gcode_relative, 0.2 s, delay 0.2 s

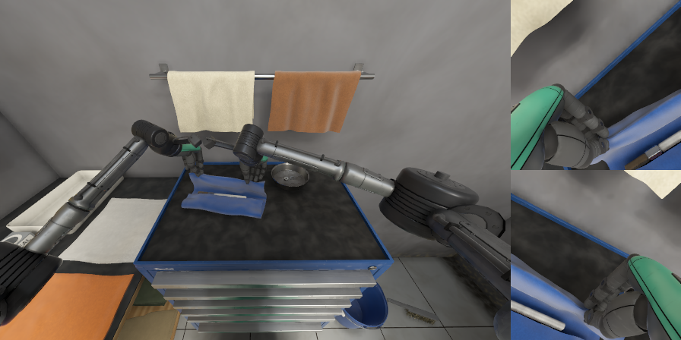R 540 25 204, 1 8 -100, 98 -19 0, 0, tips 13 37 125, 20 52 126, 4 51 125, -13 47 121, -28 49 109. L 575 200 204, -1 -8 -100, -98 20 0, 0, tips 16 -38 125, 22 -52 126, 4 -51 125, -13 -47 122, -28 -49 109. Base. Head 0 36. Camera 101 0 578, 79 0 -61, 0 -100 0

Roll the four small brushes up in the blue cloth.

T1 G91 G1 X-10.7 Y2.9 Z1.1
T2 G91 G1 X-10.7 Y2.0 Z1.5 A0.0 B0.0 C0.0 S0.6
